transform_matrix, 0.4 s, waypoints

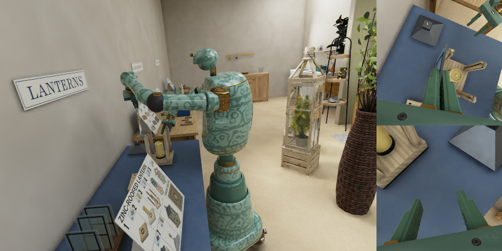R 446 -292 108, 37 53 -76, 82 -57 1, 52. L 547 7 422, 10 -51 -85, -98 -18 -1, 3. Base. Camera 173 1254 689, 5 -94 -33, -99 -1 -10
right matrix: 0.433 0.820 0.375 0.446 0.627 -0.572 0.529 -0.292 0.648 0.006 -0.762 0.108; gripper: 0.052
left matrix: 0.150 -0.984 0.099 0.547 -0.840 -0.179 -0.512 0.007 0.521 -0.007 -0.853 0.422; gripper: 0.003
base: 0.000 0.000 0.000

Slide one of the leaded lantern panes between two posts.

right matrix: 0.432 0.820 0.375 0.446 0.626 -0.572 0.529 -0.292 0.649 0.006 -0.761 0.108
left matrix: 0.002 -1.000 0.009 0.515 -0.854 -0.006 -0.519 -0.055 0.519 -0.007 -0.854 0.416; gripper: 0.001
